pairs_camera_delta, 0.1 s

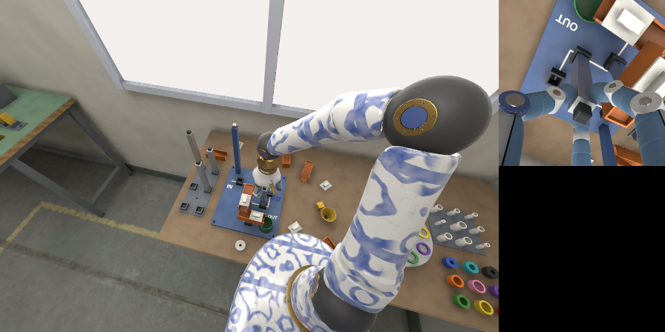R 56 88 733, 0 56 83, -97 -20 14, 18, tips 0 -15 145, 14 8 146, -17 9 146. Base. Camera 814, 0 -57 -82

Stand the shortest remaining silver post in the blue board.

position x=+0 y=+3 z=+4 rotation rx=+0.0 ry=-0.1 rz=-0.2 grip=-15 thumb thumb_x=+0 thumb_y=+4 thumb_z=-2 index index_x=-13 index_y=-4 index_z=-6 middle middle_x=+11 middle_y=-3 middle_z=-4 | base forward=+0 left=+0 turn_left=+0.0
